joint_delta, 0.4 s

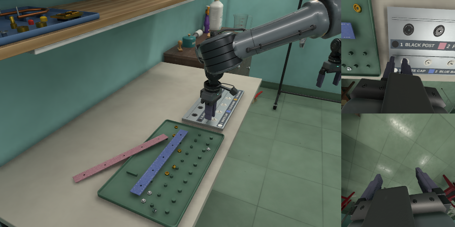R joints 17 1 3 84 -1 -101 -2, 527 -268 46, 0 0 -100, 0 -100 0, 94. L joints 20 69 -39 97 -74 -21 146, 368 461 49, 0 -1 -100, 67 -74 1, 22. Torso joints 481. Base. Camera -502 835 627, 83 -19 -52, -23 -97 -1

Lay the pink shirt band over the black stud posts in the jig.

L459571497469571583260506
